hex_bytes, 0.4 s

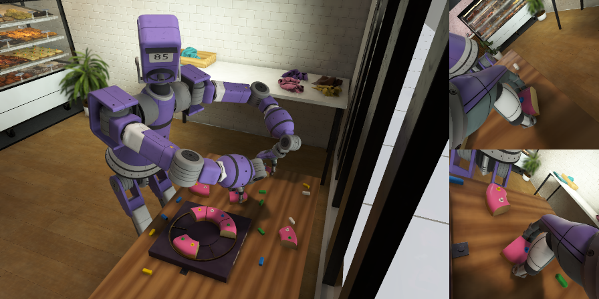R 78 834 1020, 0 100 0, -41 0 91, 55, tips 15 10 125, 24 81 125, 6 81 125, -10 40 66. L 218 834 1212, -1 100 1, 85 1 -52, 56, tips 15 -10 125, 24 -81 125, 6 -81 125, -10 -40 66. Base. Camera 855, 2 51 86, 100 -3 0

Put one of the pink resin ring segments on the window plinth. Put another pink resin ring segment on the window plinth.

8008008008008008009C280C8C47E77F57B87F58007B27E98007FE7EF8008008008008008009BF81178F7F48028377F48008367F6800800800800800800
